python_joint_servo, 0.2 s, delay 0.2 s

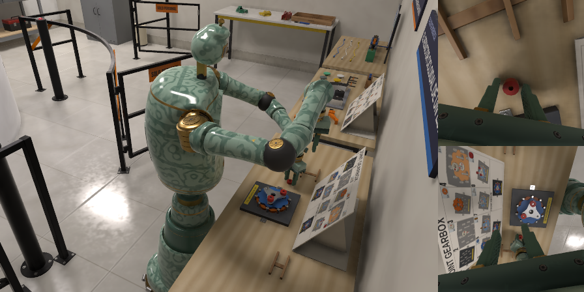R joints 106 39 -78 103 -128 135 111, 445 -178 344, 1 0 -100, -100 9 -1, 36. L joints 73 15 -93 82 -139 95 76, 463 44 21, 0 0 -100, 58 -81 0, 38. Torso joints 382. Base. Camera 166 -1167 968, -3 84 -54, 100 6 4
right.servo_j([1.842, 0.688, -1.358, 1.794, -2.234, 2.352, 1.939])
right.gripper.move(0.036)
left.servo_j([1.270, 0.267, -1.615, 1.429, -2.425, 1.653, 1.329])
left.gripper.move(0.038)
torso.move(0.382)
base.move(0.000, 0.000, 0.000)

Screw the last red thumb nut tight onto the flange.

left.servo_j([1.263, 0.267, -1.616, 1.424, -2.429, 1.644, 1.330])
